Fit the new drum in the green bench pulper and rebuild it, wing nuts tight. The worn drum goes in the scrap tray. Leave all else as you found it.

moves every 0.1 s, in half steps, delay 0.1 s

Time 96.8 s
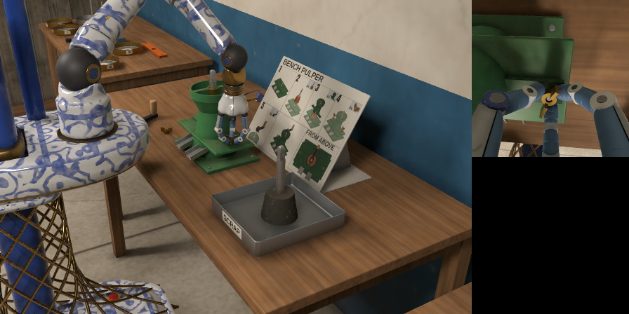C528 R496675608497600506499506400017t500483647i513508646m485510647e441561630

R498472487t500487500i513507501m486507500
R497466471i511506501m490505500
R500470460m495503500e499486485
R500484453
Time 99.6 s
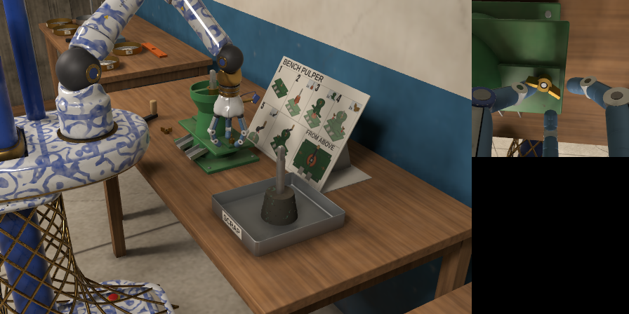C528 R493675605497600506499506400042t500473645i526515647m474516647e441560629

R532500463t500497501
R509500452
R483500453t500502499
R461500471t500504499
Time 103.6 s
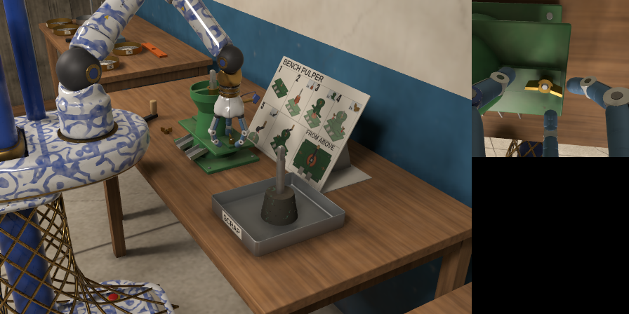C528 R493676606497600506500506400063t500443649i526515647m474516647e440559629

R485490471t500526498
R494480476t500518498
R502464477t500508498
R508452477e486482491
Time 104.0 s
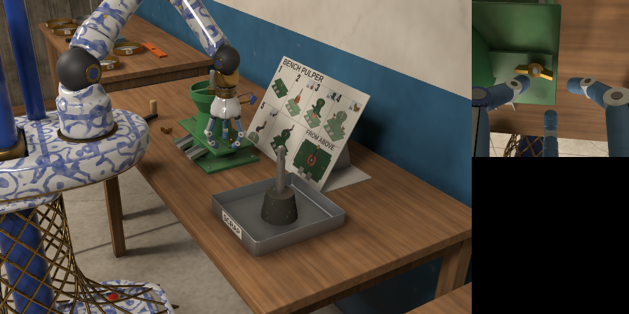C528 R490674600497600506500506400047t500466647i526515647m474516647e440556626

R511450476500496500500
R513448477500492500500
R503434492498482499500
R486418516498472499500
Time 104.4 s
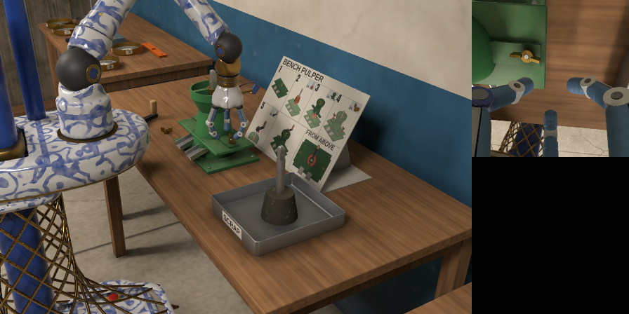C528 R492665596497600506502506400045t500469646i526515647m474516647e437552623

R473402539499458497500e416446478
R465394551499444496500e404442466
R455400565499428497500
R446416574497416497500
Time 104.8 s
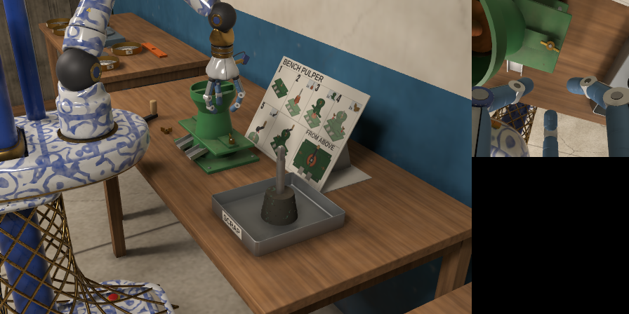C528 R488643602498600505532505405045t500469646i526515647m474516647e421540617

R442432583497410497500
R440444585499406497500
R440464585498406499500
R440488585496406499500e481490464
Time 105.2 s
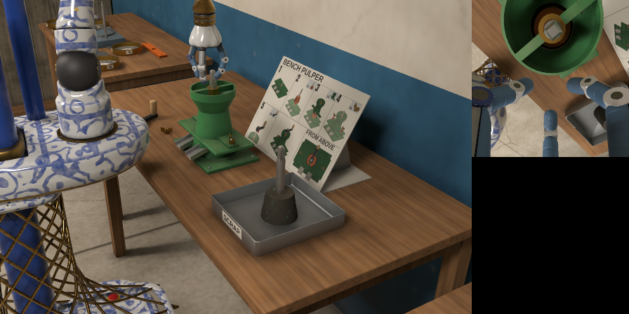C528 R476628618499600502582502443045t500469646i526515647m474516647e404531602

R440514585496406499500e485500499
R438534584497408501500
R441552583497408503500
R441566581497408503500
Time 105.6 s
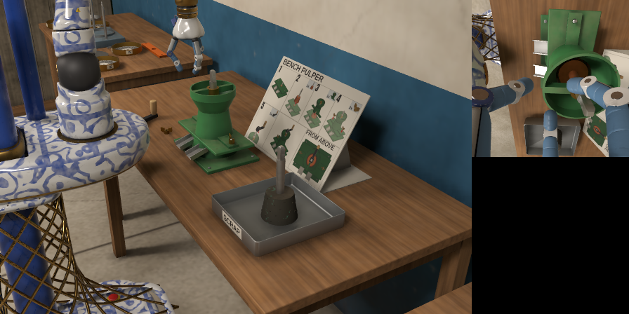C528 R463630636500600499600500509045t500469646i526515647m474516647e401530600

R444582578497412501500
R449594571497420501500
R454604562499430504500e497542584
R461610556499438504500
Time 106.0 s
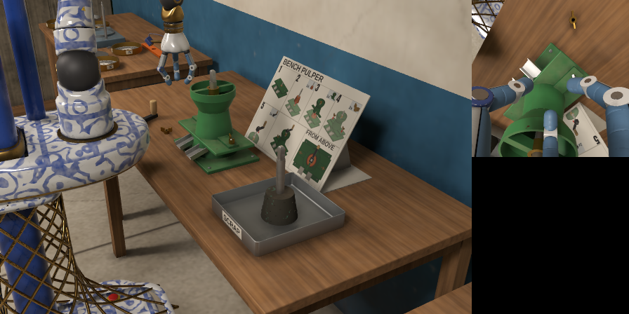C528 R451646652502600495574502568045t500469646i526515647m474516647e399536614

R463614549499444504500
R466614547499446502500
R470604542499452502500
R474590537499458502500
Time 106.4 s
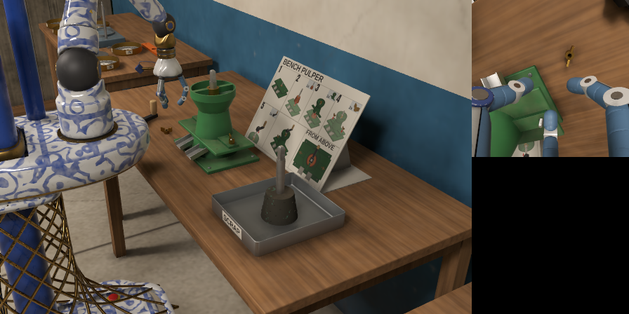C528 R444667662502600494542505590045t500469646i526515647m474516647e401547632

R480566527501470503500
R488544517501480503500
R495522509
hold
